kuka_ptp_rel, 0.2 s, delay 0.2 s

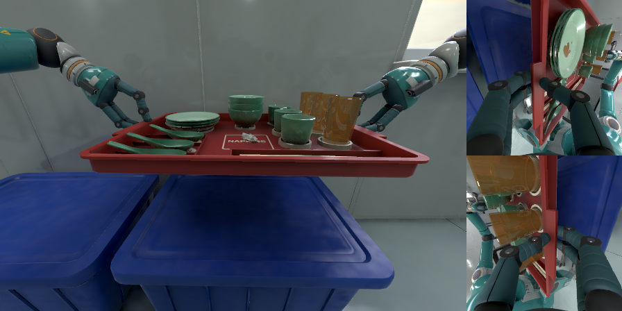R joints 67 82 -16 89 128 -75 104, 600 -270 492, 2 79 -61, -2 -61 -79, 0, tips 0 1 142, 12 18 147, -12 18 147. L joints 78 72 -19 88 -63 79 -68, 625 211 492, -1 -78 -63, -3 -63 78, 1, tips 0 1 142, 12 -17 147, -12 -17 146. Torso joints 19. Base. Head 0 23. Camera 193 0 578, 92 0 -39, 0 -100 0

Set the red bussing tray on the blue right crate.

R: PTP_REL {A1 -0.88, A2 -3.83, A3 -1.65, A4 -3.74, A5 -2.34, A6 0.69, A7 -4.17}
R: GRIP(0.0)
L: PTP_REL {A1 -1.49, A2 -3.20, A3 -1.64, A4 -3.57, A5 -1.95, A6 -1.67, A7 -4.33}
L: GRIP(0.0)
